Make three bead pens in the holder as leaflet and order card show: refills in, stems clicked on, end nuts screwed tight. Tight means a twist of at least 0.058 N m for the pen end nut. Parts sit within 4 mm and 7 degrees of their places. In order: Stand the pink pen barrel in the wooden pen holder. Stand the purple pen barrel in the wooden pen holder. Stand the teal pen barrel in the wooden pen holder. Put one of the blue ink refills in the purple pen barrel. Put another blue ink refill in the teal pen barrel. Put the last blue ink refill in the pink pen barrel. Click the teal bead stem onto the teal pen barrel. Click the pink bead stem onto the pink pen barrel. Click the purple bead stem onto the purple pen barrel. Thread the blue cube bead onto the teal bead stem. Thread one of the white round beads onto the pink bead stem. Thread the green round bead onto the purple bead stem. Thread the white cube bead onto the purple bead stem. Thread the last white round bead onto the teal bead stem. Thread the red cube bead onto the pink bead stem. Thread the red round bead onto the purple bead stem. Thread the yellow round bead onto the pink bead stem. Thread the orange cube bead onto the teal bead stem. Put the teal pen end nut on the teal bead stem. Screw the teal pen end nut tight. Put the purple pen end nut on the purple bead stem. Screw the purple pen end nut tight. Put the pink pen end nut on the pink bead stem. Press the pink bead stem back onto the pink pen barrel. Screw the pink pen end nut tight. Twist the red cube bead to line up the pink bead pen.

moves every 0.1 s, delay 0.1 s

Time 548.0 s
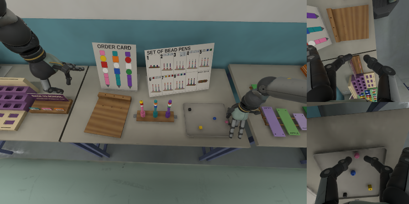C559 R608680330500600500497500400029t500476645i523602629m500523646r477600631e634558279 L409608332500600500467500406027t500523644i523400631m500478646r477398629e366524275 E502559

R501504499
R501505499e499507500
R500505499
R500505499
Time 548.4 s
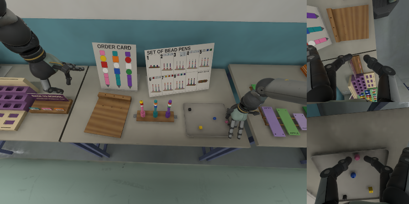C559 R608682330500600500497500400029t500476645i523602629m500523646r477600631e633559279 L409608332500600500467500406027t500523644i523400631m500478646r477398629e366524275 E502559

R500504499
R500504499
R500503499
R500499499
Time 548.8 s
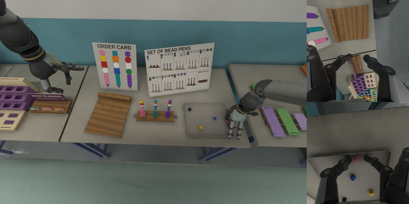C559 R608684330500600500497500400028t500476645i523602629m500523646r477600631e633561279 L409608332500600500467500406027t500523644i523400631m500478646r477398629e366524275 E502559

Rt500498501
hold
Rt500499500
hold
